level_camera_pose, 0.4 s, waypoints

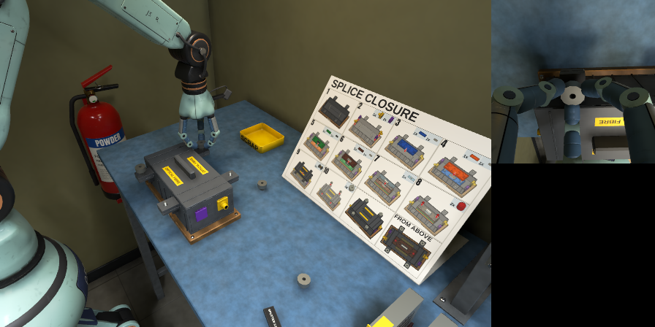R -131 468 725, -1 100 0, 7 0 -100, 20, tips 0 -18 146, 15 10 146, -17 8 146. Base. Camera 581, -1 60 80, 100 2 0
R467617431499600500507500400020t500500500i500500500m500500500 B500500500

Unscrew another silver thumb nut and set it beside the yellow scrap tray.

R467617431499600500583500444005t500510495i488491494m513494494
